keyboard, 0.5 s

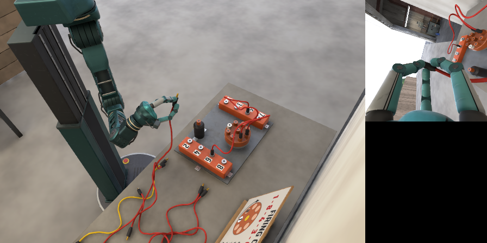R -98 776 745, 83 5 56, -17 97 15, 13, tips 0 -12 153, 17 10 153, -11 6 150. Base. Camera 1180, -6 77 64, 100 8 0

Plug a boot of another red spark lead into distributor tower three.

> d32 r70 w27 i5 e1 l4 x13
